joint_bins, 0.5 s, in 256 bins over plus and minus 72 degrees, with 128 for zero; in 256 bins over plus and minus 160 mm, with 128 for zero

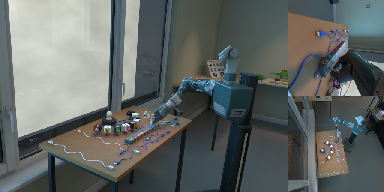R joints 31 83 -55 135 21 -40 2, 464 -244 56, 61 -37 -70, 49 87 -4, 0, tips 18 35 124, 16 56 125, 7 45 63, -10 43 56, -22 42 51. Torso joints 626. Base. Camera 1023 1411 714, -26 -93 -26, -97 25 7

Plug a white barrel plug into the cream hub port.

127 127 127 126 127 130 128 0 128 128 128 128 128 128 128 128 128 128 128 128 128 128 128 128 128 128 128
